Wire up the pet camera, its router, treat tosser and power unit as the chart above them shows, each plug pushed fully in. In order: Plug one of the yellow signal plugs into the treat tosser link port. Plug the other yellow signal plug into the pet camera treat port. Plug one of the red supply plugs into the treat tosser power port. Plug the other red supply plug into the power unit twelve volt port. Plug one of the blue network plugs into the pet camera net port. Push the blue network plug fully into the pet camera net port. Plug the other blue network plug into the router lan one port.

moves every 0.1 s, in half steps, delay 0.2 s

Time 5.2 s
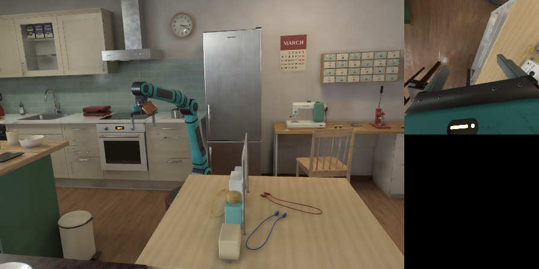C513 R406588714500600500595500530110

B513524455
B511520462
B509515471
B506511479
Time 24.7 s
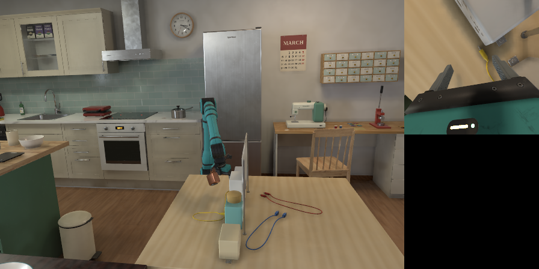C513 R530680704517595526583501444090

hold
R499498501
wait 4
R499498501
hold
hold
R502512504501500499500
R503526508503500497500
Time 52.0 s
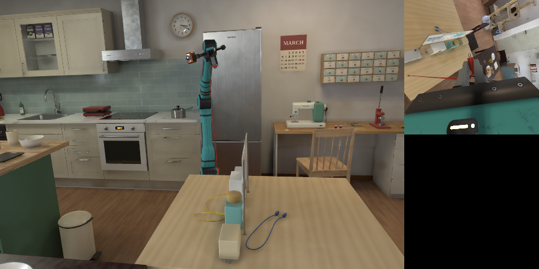C513 R520507731508560420478423440011

R476586415518498503500
R471570388505498503500
R467558370494498501500
R466552362490498500500
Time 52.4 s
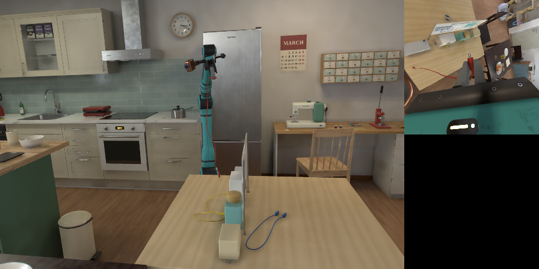C513 R517522719507570429480431431011

R466552361487498501500
R468554361487498501500
R467560361488498500500
R470566366488498501500
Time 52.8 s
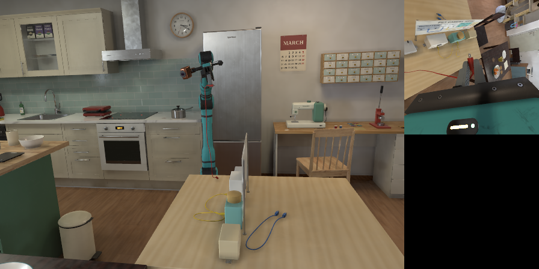C513 R511531696508566425482427434011

R467574369491498500500
R470580372
R469586378496498501500
R472590380
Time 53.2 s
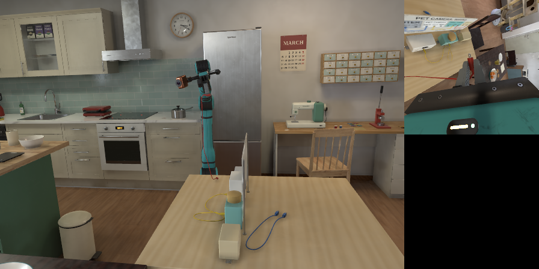C513 R506543673509563423483424437011

R472598385
R474600388498498499500
R474604393
R473606395500498500500
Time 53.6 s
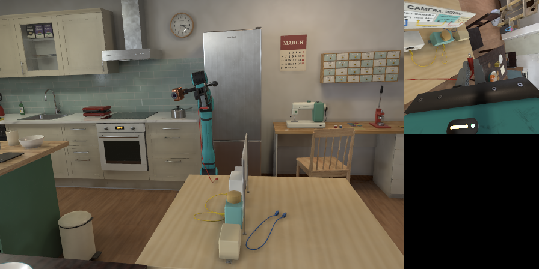C513 R502559653510562422483424437011

R474610396
R475608395498498499500
R475608394496498501500
R475608395494498500500
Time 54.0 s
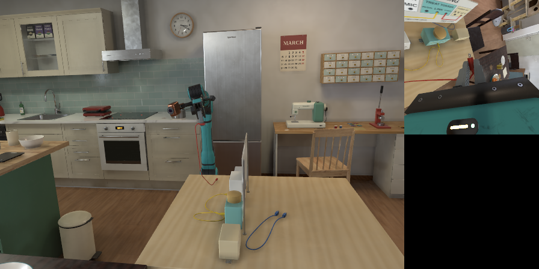C513 R497578636511562422484424437011

R473608393494498500500
R474608395492498500500
R472610396492498500500
R471612402494498499500
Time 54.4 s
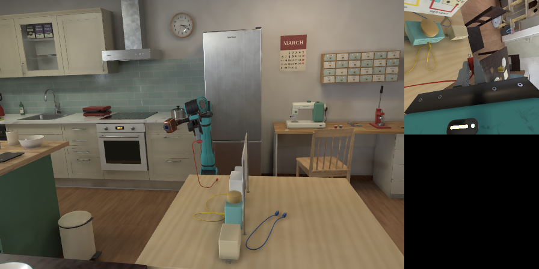C513 R493596618513560421485422439011

R470618408512498497500
R466622415532496494500
R463630427551496493500
R458636441564494488500
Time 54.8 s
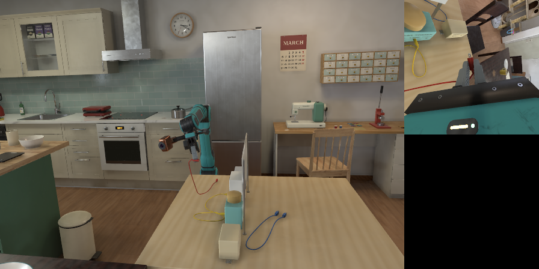C513 R488615602515563424485425435011

R456640462572494485500
R459644481575492483500
R479646495576494481500
R505646504571496482500
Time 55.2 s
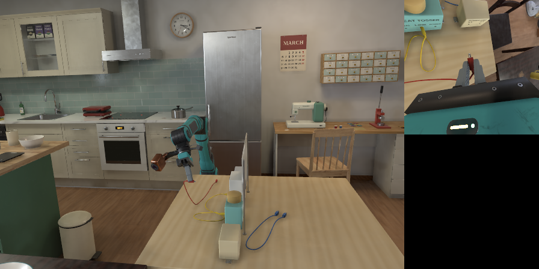C513 R481639593522585453483456412011

R541640512564498483500
R572630517552498487500
R596614518534498492500
R606602519
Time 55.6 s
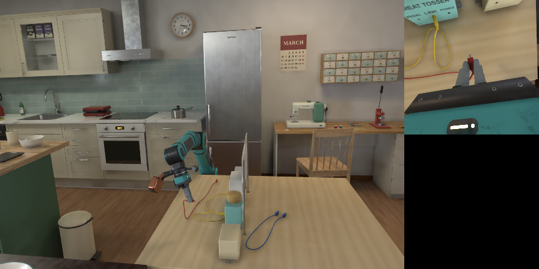C513 R484663594532594486481492402011

R607584513
R598568509
R581544501
R565526498
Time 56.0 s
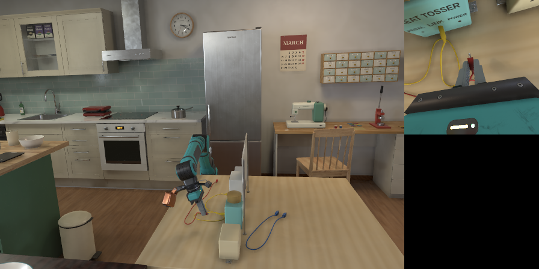C513 R501678596533594494482500402011

R540510497
R522502499
hold
hold
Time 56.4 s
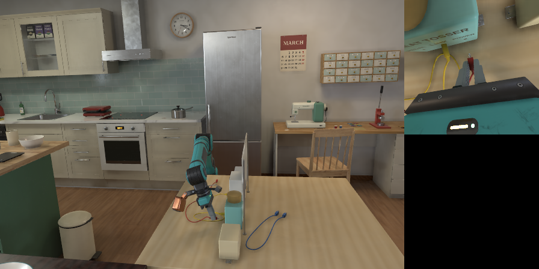C513 R509682595533594494482500402011

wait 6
R503496501
hold
hold
hold
R512496501
R524496500
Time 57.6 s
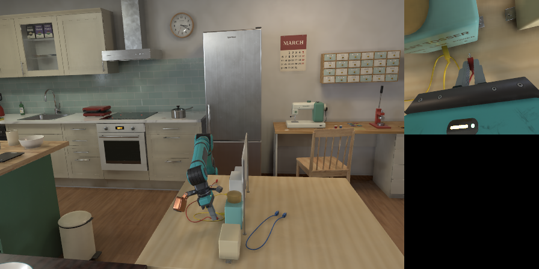C513 R510682595533594494482500402011

R534496498
R536496497
R530496498
R522496499
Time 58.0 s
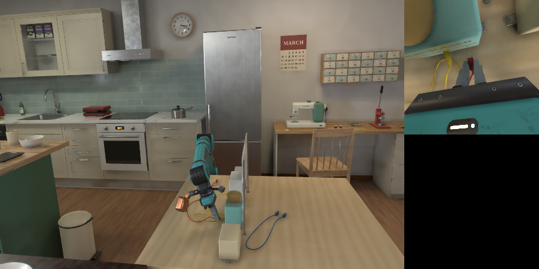C513 R514682594533594494482500402011

R517498499499500498500
R515498500500500496500
R517496499
R517496499498500496500
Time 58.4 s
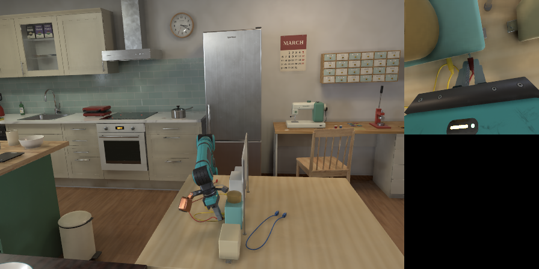C513 R516682594534594494482500402011

R519496498
R521496497
R519496498
hold
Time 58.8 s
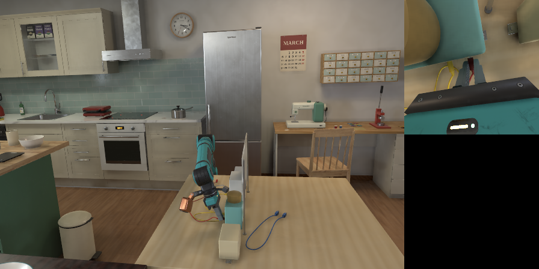C513 R517682594534594494482500402011

hold
hold
R504496500500500500500
R501496502501500502500
R499496503
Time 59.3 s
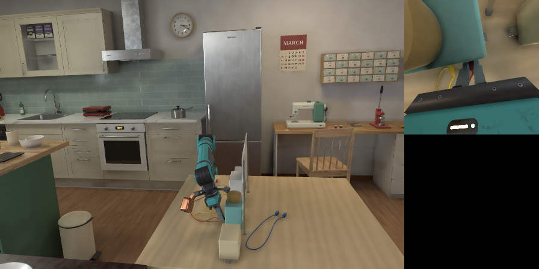C513 R518682594534594494482500402011

R501496502
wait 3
R503496501498500501518
hold
hold
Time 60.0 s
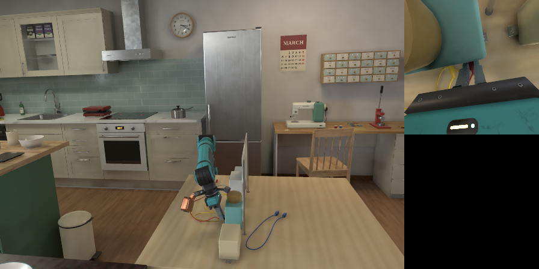C513 R518682594533594495482500402011

hold
R497488503
R489472505
R480448513500492500500
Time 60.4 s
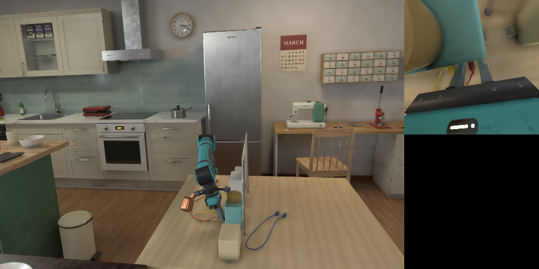C513 R518682594533594494482500402029

R467426525500476500500
R463416542500454500500
R462422558500428500500
R468436571502408499500
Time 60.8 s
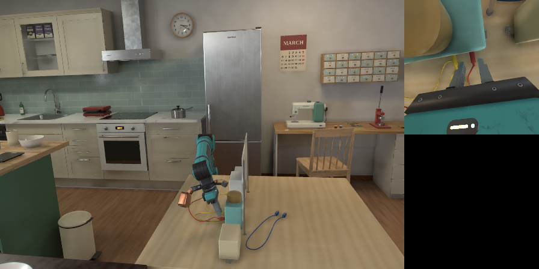C513 R514672597533594497493500400029

R473448577502398500500
R477452580502394500503
R477452580502394500500
R476452581502394500500
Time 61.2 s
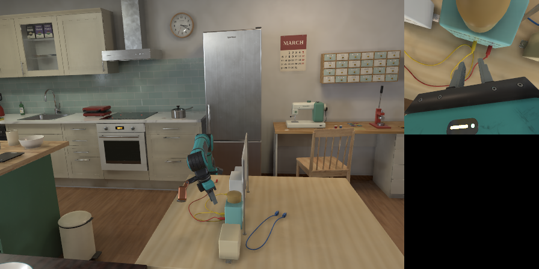C513 R509663608530594515546500411033

R475454581502394501500
R475454583503394499500
R474452585503394500500
R473450585503394500500
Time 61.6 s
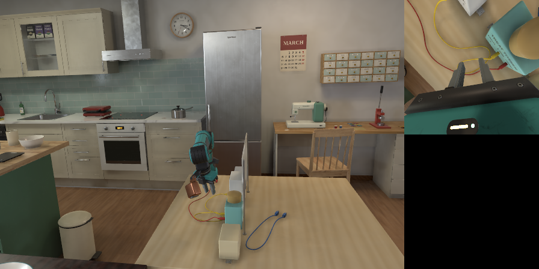C513 R504655621516594529588500453032

R473450584501394502500
R474450582500398500500
R475452580500402500500
R476458567500416500500
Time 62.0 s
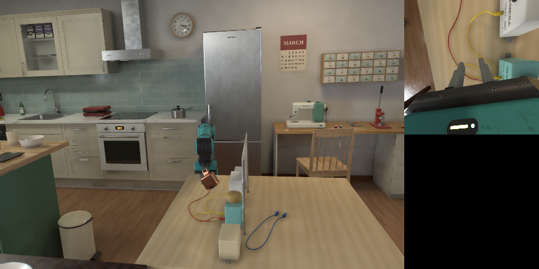C513 R500649633498594534600500504032

R481464554502434502500
R487474535502456502500
R493484519500476500500
R500492508500490500500
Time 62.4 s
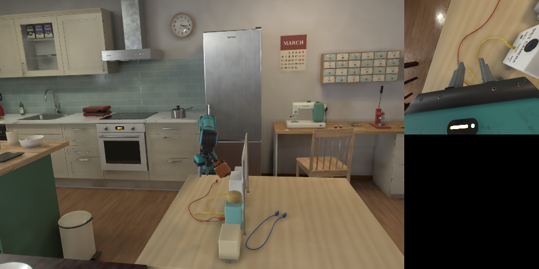C513 R496642644482594530586500551032

hold
R501498503
hold
hold
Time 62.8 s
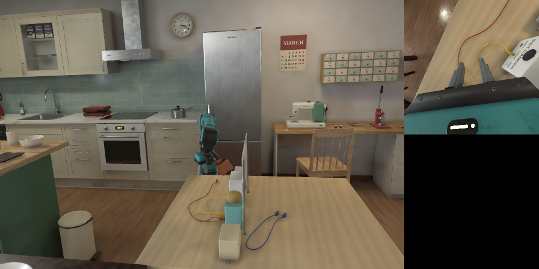C513 R496641645481594529584500555032

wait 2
B499493500
B496482500
B494469500
B491458499
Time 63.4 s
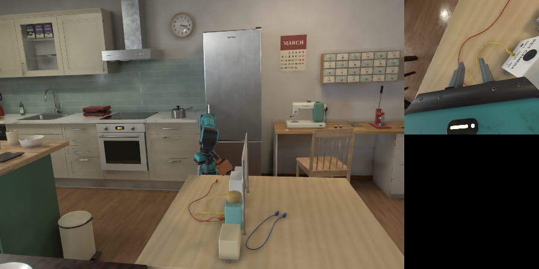C513 R493641645481594529584500555032

B490448499
B488440500
B488436500
B487435499
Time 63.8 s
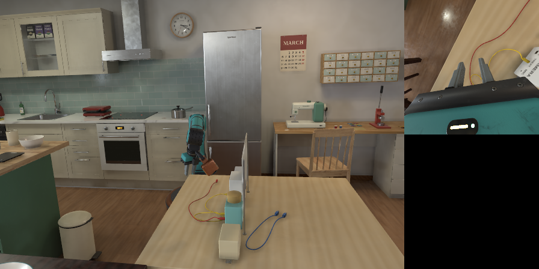C513 R472641646481594529584500555032

B487437499
B488441499
B490449499
B492458499
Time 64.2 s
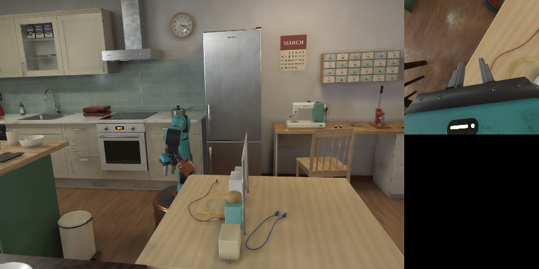C513 R444641648481594529584500554032

B494470500
B496483500
B500492500
B508489500
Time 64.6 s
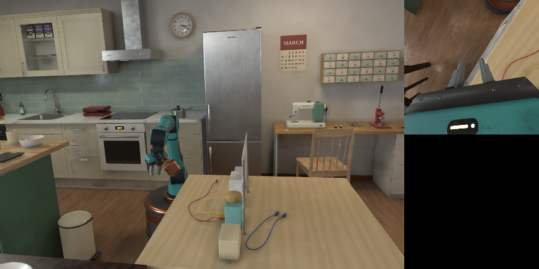C513 R431641649481594529584500554032

B517479500
B526467500
B532458500
B536453501
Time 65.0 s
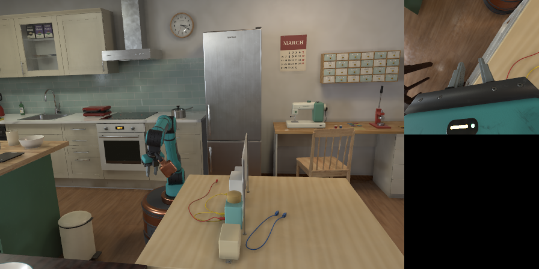C513 R424641642481594529584500554032

B537452501
B535454500
B530459500
B524468500
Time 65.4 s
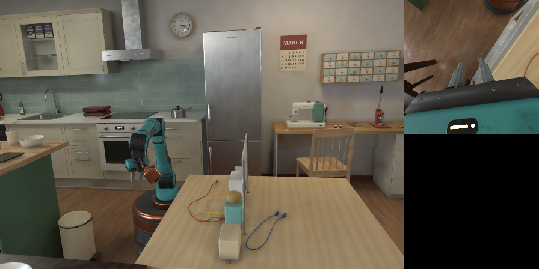C513 R406642625481594529584500554032

B516479500
hold
hold
hold
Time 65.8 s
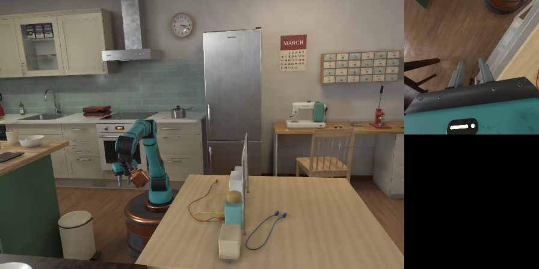C513 R397642616481594529584500554032

hold
R501500503
R516500516500496500500
R533504533500490500500
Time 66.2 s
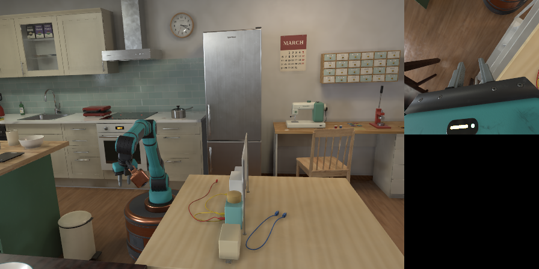C513 R398642617481594529584500554032

R558510554500474500500
R578516573500460500500
R596522588500446500500
R606524599498440499500
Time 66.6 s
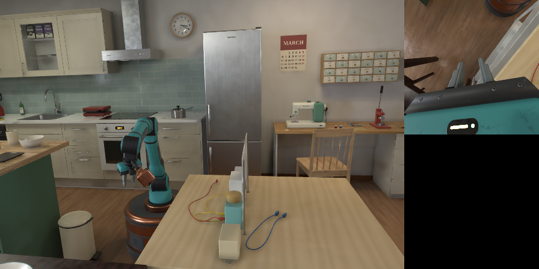C513 R405643624478594527577500564032

R608526601498436499500
R608526603498436499500
R609526601500436500500
R609526601501436499500
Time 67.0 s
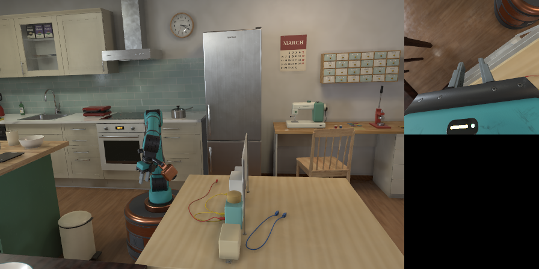C513 R423648640469594517550501587032

R608526603502436499500
R609526603501436497500
R610526602501436497500
R608526602499436498500
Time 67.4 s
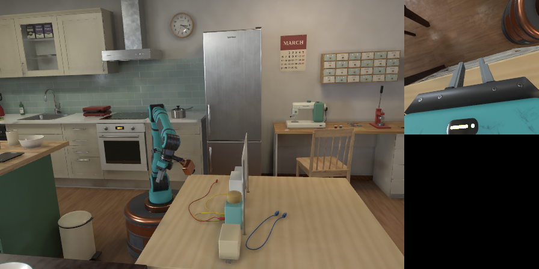C513 R441653656465594505515500599032

R607526600499436498500
R608526601500436498500
R607526602502436498500
R609528601502436498500
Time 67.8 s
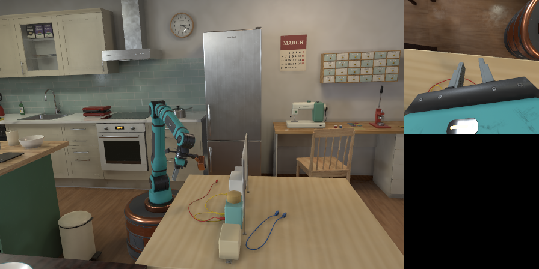C513 R459657673466594492478500598032

R608528601502436498500
R609526602500436498500
R608526602500434498500
R608526602501434498500
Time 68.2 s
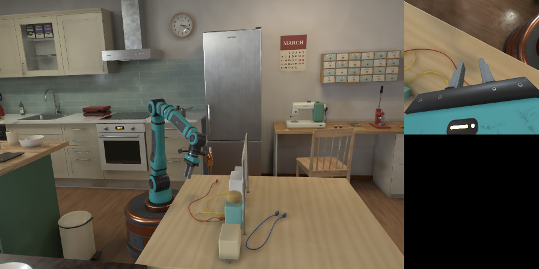C513 R477662689471594480444500583032

R607526601503436499500
R610526602501436498500
R608528600501436498500
R603532595501438498500
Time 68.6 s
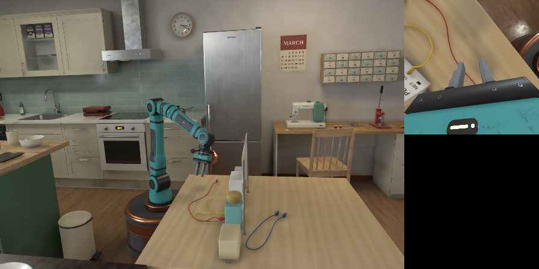C513 R495667705479594471418499557032

R585542574501448499500
R566554550503460498500
R536558521503476498500
R515552502
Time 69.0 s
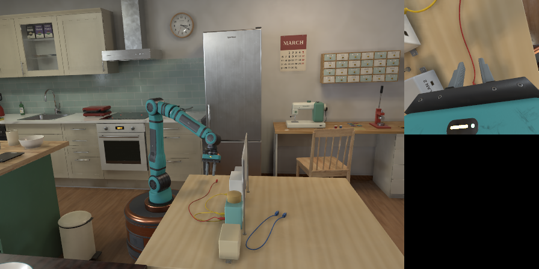C513 R510674719489594466404499529032

R503532494
R497516495
R497504499
hold
